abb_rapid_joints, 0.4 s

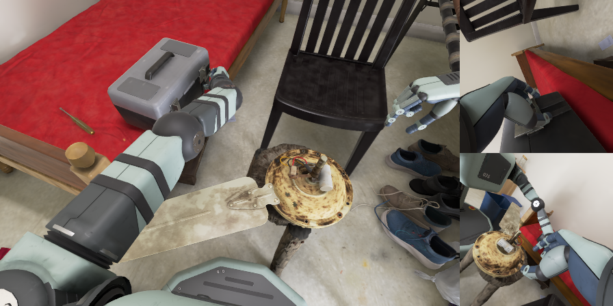R joints 137 46 25 77 -14 -85 -81, 475 -257 254, -20 27 -94, -5 96 28, 22, tips 12 15 105, 12 63 106, 6 37 62, -9 34 55. L joints 88 -12 9 27 35 8 -54, 772 204 53, 39 74 -55, -91 40 -11, 23, tips 12 -15 104, 13 -63 105, 6 -37 63, -8 -34 55. Torso joints 281. Camera 124 12 599, 55 10 -83, 18 -98 0
T_ROB_R: MoveAbsJ [136.5,46.5,24.9,77.2,-13.7,-84.9,-80.7], vmax, fine, tool0;
T_ROB_R: g_MoveTo 22.4;
T_ROB_R: Set_thumb [12.4,15.0,104.5];
T_ROB_R: Set_index [12.2,63.4,105.7];
T_ROB_R: Set_middle [5.6,36.5,61.9];
T_ROB_R: Set_ring [-8.6,33.9,55.4];
T_ROB_L: MoveAbsJ [87.9,-11.6,9.2,27.4,34.8,8.0,-54.4], vmax, fine, tool0;
T_ROB_L: g_MoveTo 23.0;
T_ROB_L: Set_thumb [12.2,-14.7,103.9];
T_ROB_L: Set_index [12.7,-63.5,104.9];
T_ROB_L: Set_middle [5.6,-37.0,62.6];
T_ROB_L: Set_ring [-8.2,-34.1,55.3];
Set_torso [280.7];

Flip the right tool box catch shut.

T_ROB_R: g_MoveTo 22.5;
T_ROB_R: Set_thumb [12.5,14.8,104.5];
T_ROB_R: Set_index [12.2,63.8,105.7];
T_ROB_R: Set_middle [5.6,36.7,61.2];
T_ROB_R: Set_ring [-8.6,33.9,54.9];
T_ROB_L: MoveAbsJ [94.1,-11.4,10.3,33.5,36.5,7.6,-53.6], vmax, fine, tool0;
T_ROB_L: g_MoveTo 23.4;
T_ROB_L: Set_thumb [11.9,-14.2,104.7];
T_ROB_L: Set_index [12.7,-63.5,105.9];
T_ROB_L: Set_middle [5.6,-37.0,61.8];
T_ROB_L: Set_ring [-8.2,-34.1,54.8];
